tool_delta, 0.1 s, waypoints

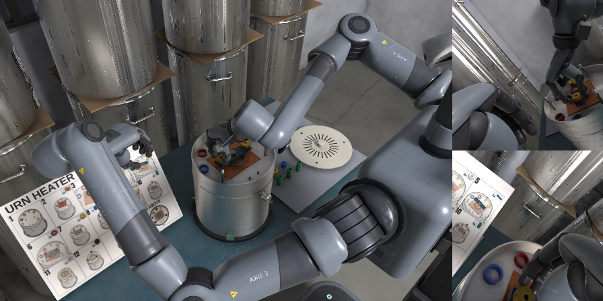R -15 724 706, 1 100 0, -58 1 82, 21, tips 15 27 124, 25 65 125, 6 63 124, -14 43 56. L -196 618 598, 18 94 30, -49 35 -80, 20, tips 17 -29 123, 25 -65 125, 6 -65 124, -14 -66 121. Base. Camera 991, 0 70 71, 100 0 0

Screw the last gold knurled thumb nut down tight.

R500499500500500426506t501496500i500504500m500504500r500499501 L501499500500500499501t500501500i500500500m500500500r500500500 B500500500
